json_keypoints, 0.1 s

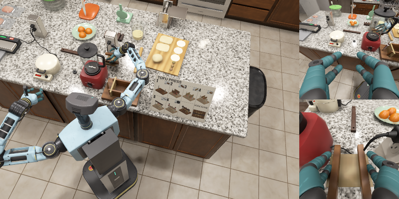R 577 -489 99, 56 46 -68, 64 -77 0, 82, tips 18 -49 131, 19 49 131, -19 51 131, -19 -51 131. L 402 128 358, 63 -53 -58, -64 -77 0, 34, tips 19 25 131, 19 -25 131, -19 -25 131, -19 25 132. Base. Camera -567 92 1576, 37 -34 -87, -62 -78 4
{"right": {"points": [509.6, -544.9, 180.9, 544.7, -450.2, 98.6, 609.5, -528.3, 98.9], "thumb": [18.4, -48.8, 130.9], "index": [18.6, 48.9, 131.2], "middle": [-18.6, 51.1, 130.8], "ring": [-18.6, -50.9, 130.9]}, "left": {"points": [326.5, 190.8, 427.5, 384.4, 107.1, 358.4, 419.0, 148.5, 358.3], "thumb": [18.7, 25.3, 131.0], "index": [18.6, -24.9, 131.1], "middle": [-18.6, -24.5, 131.4], "ring": [-18.6, 25.2, 131.5]}, "base": [0.0, 0.0, 0.000]}

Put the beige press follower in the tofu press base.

{"right": {"points": [509.6, -545.4, 181.2, 544.4, -450.4, 98.8, 609.7, -529.2, 99.1], "thumb": [18.4, -49.5, 131.4], "index": [18.6, 49.3, 131.2], "middle": [-18.6, 41.1, 131.8], "ring": [-18.6, -41.5, 131.9]}, "left": {"points": [326.5, 190.9, 433.6, 384.4, 107.1, 364.6, 419.0, 148.5, 364.5], "index": [18.6, -25.0, 131.0], "middle": [-18.6, -24.6, 131.4], "ring": [-18.6, 25.3, 131.4]}}
